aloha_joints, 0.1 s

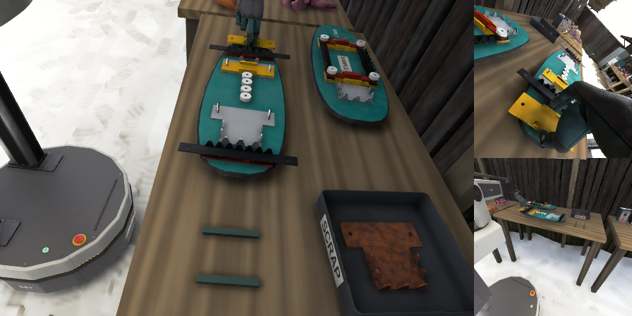R joints -27 84 273 -33 -101 116, 732 226 916, 0 0 -100, -1 -100 0, 40, tips 15 16 122, 24 70 124, 6 72 122, -8 28 66, -16 31 58. Torso joints 693. Base. Camera 703 -666 1338, 3 68 -73, 99 7 10
[-0.465, 1.469, 0.273, -0.574, -1.769, 2.020, 0.43, 0.015, 0.016, 0.122, 0.024, 0.070, 0.124, 0.006, 0.072, 0.122, -0.008, 0.028, 0.066, -0.016, 0.031, 0.058, 0.693, 0.000, 0.000, 0.000]

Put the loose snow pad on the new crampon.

[-0.466, 1.469, 0.273, -0.572, -1.771, 2.018, 0.27, 0.017, 0.027, 0.120, 0.023, 0.062, 0.122, 0.006, 0.069, 0.122, -0.008, 0.028, 0.063, -0.016, 0.031, 0.057, 0.693, 0.000, 0.000, 0.000]
